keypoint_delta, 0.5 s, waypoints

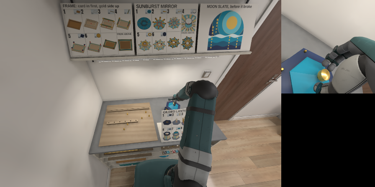R 340 713 635, 6 100 -2, 20 0 98, 36, tips 15 21 124, 24 72 125, 7 72 125. Base. Camera 1706, 0 68 74, 100 0 0

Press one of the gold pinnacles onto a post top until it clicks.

R460471489504500518495498494t500505500i500493500m500493500 B500500500
